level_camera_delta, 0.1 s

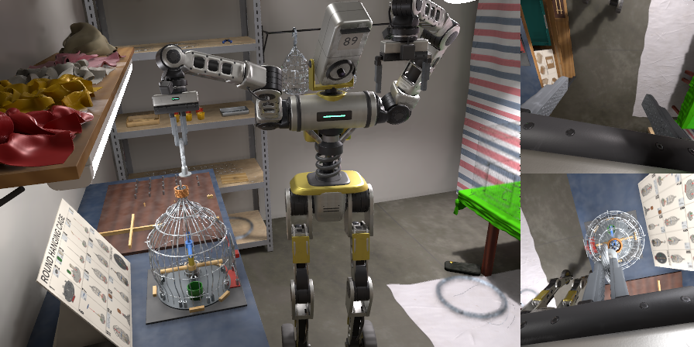R -224 346 1080, 5 97 -24, -98 0 -22, 9. L 363 260 1179, 0 100 0, 100 0 0, 110. Base. Camera 791, -2 38 92, 100 6 0

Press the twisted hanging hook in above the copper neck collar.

R500500499500500500491 L500500500 B500500500
